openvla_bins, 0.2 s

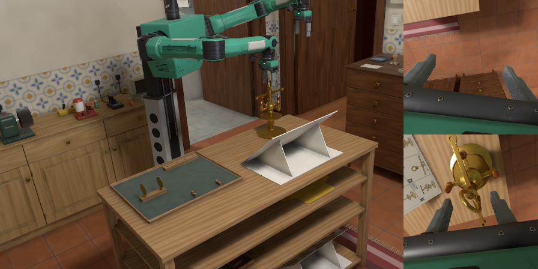R 352 -272 2071, 10 91 39, -45 -31 84, 62. L 562 -566 2206, 10 91 40, -28 -36 89, 110. Base. Camera 902, -10 -91 -40

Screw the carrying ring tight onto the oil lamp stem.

128 128 128 128 127 128 144 128 128 128 128 128 128 255 128 128 128
